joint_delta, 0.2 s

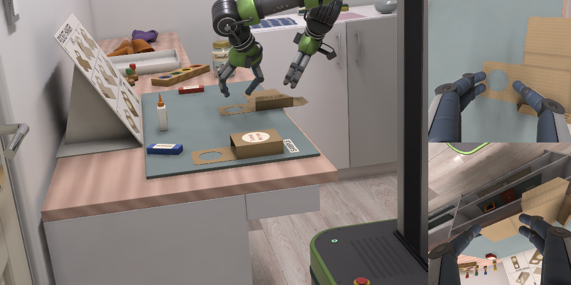R joints -64 -15 90 -27 -105 4, 283 -62 48, 49 -2 -87, 30 94 14, 64, tips 0 -41 145, 12 41 147, -12 40 146. L joints -12 7 71 28 -103 7, 459 39 64, 19 -39 -90, -98 -8 -18, 45, tips 0 31 145, 12 -31 147, -12 -31 147. Torso joints 808. Base. Camera 683 1694 489, -8 -94 -32, -99 12 -10

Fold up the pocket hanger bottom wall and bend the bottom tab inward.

R322543382450486581508t500496500i500503500m500503500 L493540393508555473499t500500500i500500500m500500500 B500500500
